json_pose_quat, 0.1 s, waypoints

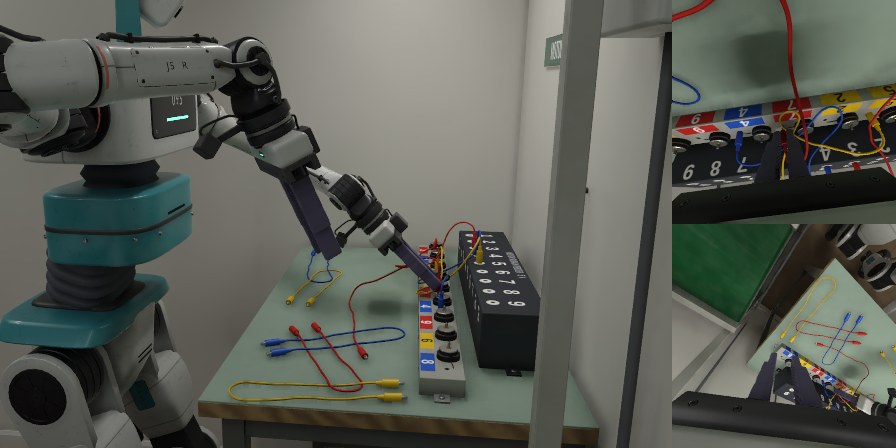R 438 -236 1031, 37 20 -91, -48 87 0, 26. L 604 209 843, 71 0 -70, 0 100 0, 10. Base. Camera 551 -1053 1251, -12 97 -22, 99 12 1
{"right": {"position": [0.438, -0.236, 1.031], "rotation": [0.211, -0.244, 0.945, 0.053], "gripper": 0.026}, "left": {"position": [0.604, 0.209, 0.843], "rotation": [0.384, 0.001, 0.923, 0.001], "gripper": 0.010}, "base": [0.000, 0.000, 0.000]}

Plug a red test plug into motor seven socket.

{"left": {"position": [0.606, 0.208, 0.843], "rotation": [0.383, 0.000, 0.924, 0.000], "gripper": 0.000}}
